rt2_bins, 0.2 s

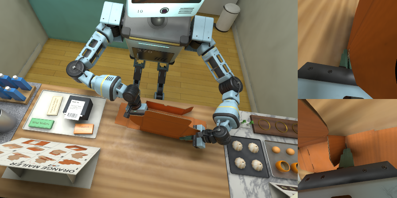R 520 -11 21, 32 33 -89, -5 -93 -36, 0. L 591 225 45, -5 -74 -67, -100 4 3, 2. Base. Camera 874 2 898, -50 1 -86, -12 99 8

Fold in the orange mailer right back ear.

0 133 141 128 103 122 127 255 128 128 128 128 128 127 255 128 128 128
